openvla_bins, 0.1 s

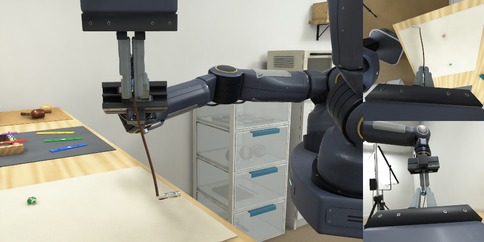R -69 -60 515, 13 -19 -97, -99 3 -14, 13. L -64 -46 454, -2 93 36, -99 4 -15, 2. Camera 230, -1 -98 -19

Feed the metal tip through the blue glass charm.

128 129 125 128 127 128 24 129 128 127 128 128 128 1
